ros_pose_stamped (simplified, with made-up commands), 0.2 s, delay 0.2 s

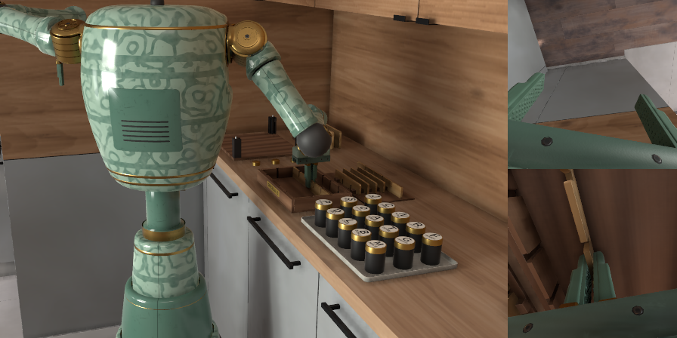R 219 -428 32, 0 -1 -100, -38 93 -1, 5. L 425 369 303, 0 0 -100, 0 100 0, 110. Base. Camera -1687 -367 674, 95 6 -30, 7 -100 1
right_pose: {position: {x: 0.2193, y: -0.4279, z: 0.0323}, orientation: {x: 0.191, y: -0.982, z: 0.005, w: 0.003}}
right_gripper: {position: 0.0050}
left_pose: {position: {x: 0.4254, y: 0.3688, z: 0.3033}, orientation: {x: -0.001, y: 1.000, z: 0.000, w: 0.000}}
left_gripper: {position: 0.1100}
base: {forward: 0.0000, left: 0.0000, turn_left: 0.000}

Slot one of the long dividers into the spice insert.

right_pose: {position: {x: 0.2196, y: -0.4280, z: 0.0316}, orientation: {x: 0.191, y: -0.982, z: 0.005, w: 0.002}}
right_gripper: {position: 0.0180}
left_pose: {position: {x: 0.4256, y: 0.3690, z: 0.3032}, orientation: {x: -0.001, y: 1.000, z: 0.000, w: 0.000}}
